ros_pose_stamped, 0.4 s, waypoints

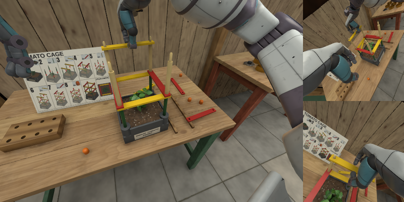R 687 -224 340, 3 4 -100, 98 -21 2, 16, tips 24 31 133, 27 80 135, 9 55 79. L 520 76 395, 0 0 -100, -71 70 0, 36, tips 21 -30 153, 34 -86 154, 9 -86 155. Base. Head -32 43. Camera 248 -44 494, 62 -39 -68, -53 -85 0
right_pose: {position: {x: 0.6866, y: -0.2244, z: 0.3402}, orientation: {x: -0.779, y: -0.627, z: -0.022, w: 0.005}}
right_gripper: {position: 0.0160}
right_thumb: {thumb_x: 0.0243, thumb_y: 0.0311, thumb_z: 0.1332}
right_index: {index_x: 0.0266, index_y: 0.0802, index_z: 0.1353}
right_middle: {middle_x: 0.0090, middle_y: 0.0549, middle_z: 0.0793}
left_pose: {position: {x: 0.5196, y: 0.0765, z: 0.3950}, orientation: {x: 0.386, y: -0.922, z: 0.000, w: 0.001}}
left_gripper: {position: 0.0358}
left_thumb: {thumb_x: 0.0213, thumb_y: -0.0298, thumb_z: 0.1531}
left_index: {index_x: 0.0341, index_y: -0.0858, index_z: 0.1544}
left_middle: {middle_x: 0.0090, middle_y: -0.0863, middle_z: 0.1548}
base: {forward: 0.0000, left: 0.0000, turn_left: 0.000}
head: {pan: -0.563, tilt: 0.754}

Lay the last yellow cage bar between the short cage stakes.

right_pose: {position: {x: 0.6866, y: -0.2243, z: 0.3432}, orientation: {x: -0.779, y: -0.627, z: -0.022, w: 0.005}}
right_gripper: {position: 0.0235}
right_thumb: {thumb_x: 0.0242, thumb_y: 0.0280, thumb_z: 0.1332}
right_index: {index_x: 0.0248, index_y: 0.0896, index_z: 0.1345}
right_middle: {middle_x: 0.0080, middle_y: 0.0538, middle_z: 0.0923}
left_pose: {position: {x: 0.5195, y: 0.0765, z: 0.3951}, orientation: {x: 0.386, y: -0.922, z: 0.000, w: 0.001}}
left_gripper: {position: 0.0360}
left_thumb: {thumb_x: 0.0212, thumb_y: -0.0303, thumb_z: 0.1531}
head: {pan: -0.561, tilt: 0.753}
